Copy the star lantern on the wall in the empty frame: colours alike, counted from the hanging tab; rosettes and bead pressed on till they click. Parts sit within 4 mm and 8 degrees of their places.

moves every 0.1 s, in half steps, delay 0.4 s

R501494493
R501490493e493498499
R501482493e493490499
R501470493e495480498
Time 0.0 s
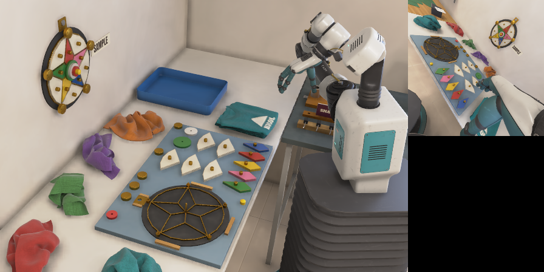C534 R593705637500600500400500493096t515488623i521606624m504606625r487607622l472604602e614698704

R503458492501500502500e495466498
R503448492e509454500
R503438492e555436506
R501436493e575428507
R501438493e564430503
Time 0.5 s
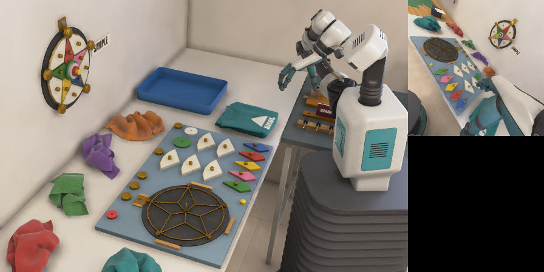C534 R593702637500600500400500493096t515488623i521606624m504606625r487607622l472604602e615696704

R500444491e525444501
R498446492e504452500
R495448491e500454500
R496452493e488460499
R498450492e498456501
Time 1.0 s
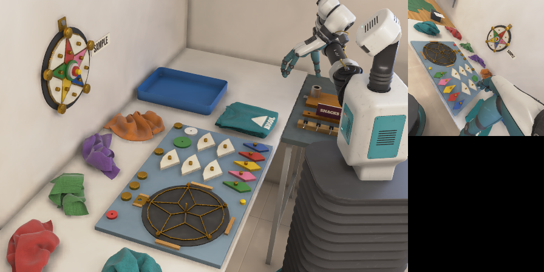C534 R594688637499600500400499493096t515488623i521606624m504606625r487607622l472604602e628681706

R498448492e500454500
R498446492e503452501
R498448492e491456500
R496448493e496454500
R496450493e491458500
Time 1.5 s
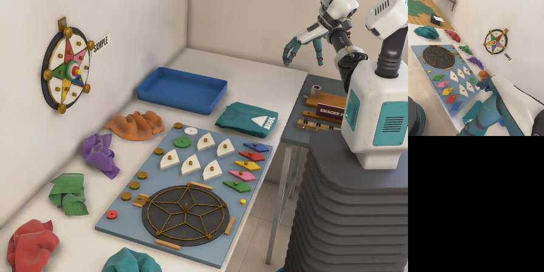C534 R594677637499600500400499492096t515488623i521606624m504606625r487607622l472604602e631668706

R496452493e491458500
R495452491e494458501
R495452491e494458501
R496454493499500498500e480464501
R498460492e448484499
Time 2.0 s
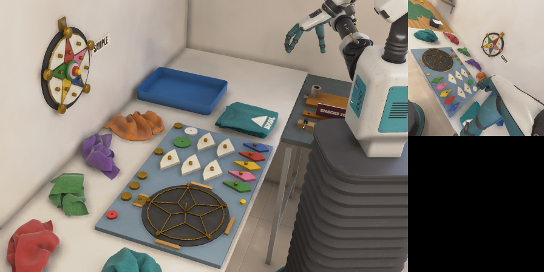C534 R594666637499600500400499493096t515488623i521606624m504606625r487607622l472604602e634656706

R496470493e412506495
Re432510494
Re467506497
Re497502499
Re500500500
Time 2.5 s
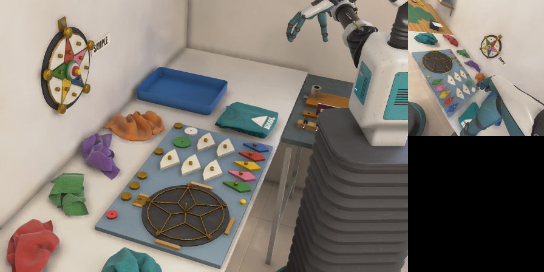C534 R594656637500600500400500493096t515488623i521606624m504606625r487607622l472604602e631646706

R501492493e497500499
Re496500500
Re495500498
Re493502499
B501502500
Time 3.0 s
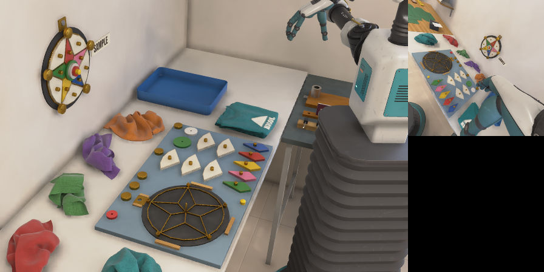C534 R593655637500600500400500493096t515488623i521606624m504606625r487607622l472604602e623648705

B504509501
B508520502
B512531504
B516541505
B520549506
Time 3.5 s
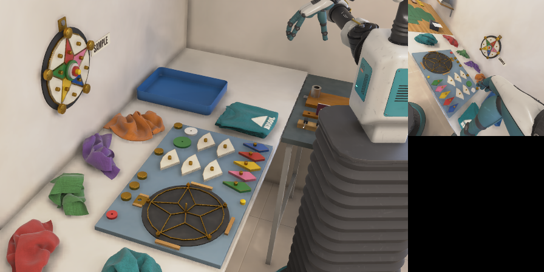C534 R593655637500600500400500493096t515488623i521606624m504606625r487607622l472604602e623647705

B522556507
R495488485 B524560507
B525563508
B524562508
R498494492 B523560507
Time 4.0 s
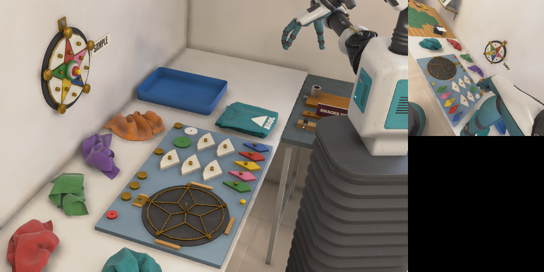C534 R586656615500600500400500491096t515488623i521606624m504606625r487607622l472604602e617647687

B522555506
B520549506
B516540505
B512531504
B508520502
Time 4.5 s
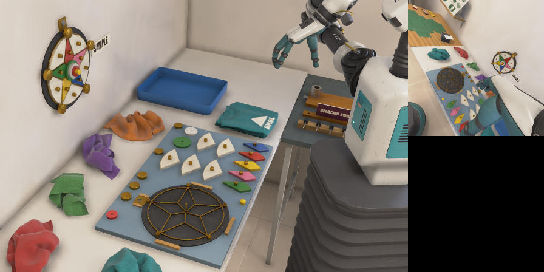C534 R575655579500600500401500488096t515488623i521606624m504606625r487607622l472604602e604647653

B503509501
hold
hold
hold
hold
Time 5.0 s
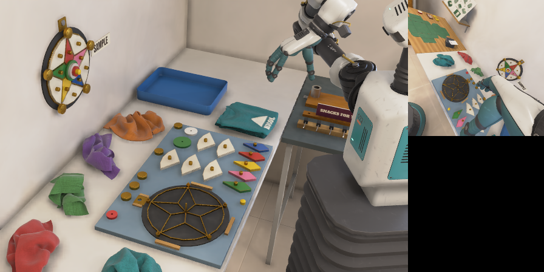C534 R569655560500600500401500487096t515488623i521606624m504606625r487607622l472604602e594648632

hold
hold
hold
hold
hold
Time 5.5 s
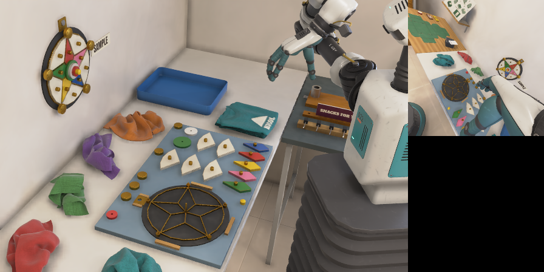C534 R570655562500600500401500487096t515488623i521606624m504606625r487607622l472604602e595648632

Rm500499500
Ri498500500m500488501r500494501l500499500
Ri496500500m500457488r500467498l502482507
Ri495500500m501442464r502439474l505451500
Rm502458455r502446453l507438474
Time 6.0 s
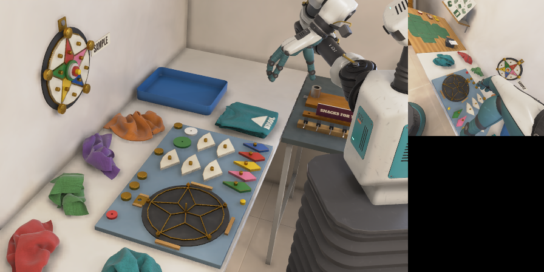C534 R569655562500600500401500487096t515488623i521606624m504606625r487607622l472604602e595648632

Ri498500500m502482467r504471452l505458454
Rm501496486r502494474l503487462
Rm500498493r500499492l501500483
Rr500500495l501500494
Rm500500497l500500496
